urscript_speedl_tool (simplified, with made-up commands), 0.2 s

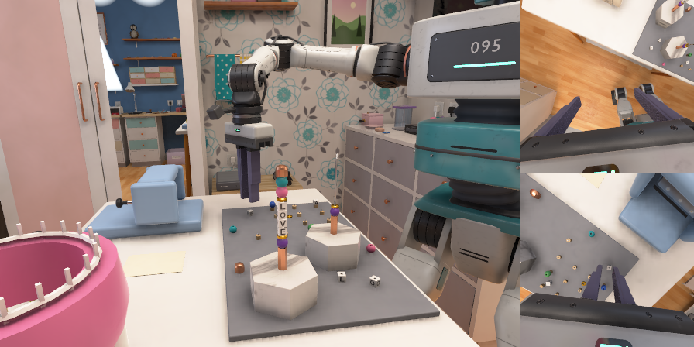R -30 235 709, 1 100 0, -58 1 82, 25. L 402 12 319, 0 100 0, -63 0 78, 128. Base. Camera 1078, -1 25 97, 100 2 0

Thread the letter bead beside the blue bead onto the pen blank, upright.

right: speedl(in_tool([-0.011, 0.025, 0.049, 0.00, 0.00, 0.00]), a=5)
right: rq_move(205)
left: speedl(in_tool([0.000, 0.000, 0.000, 0.00, 0.00, 0.00]), a=5)
left: rq_move(0)
set_base([0.000, 0.000, 0.00])
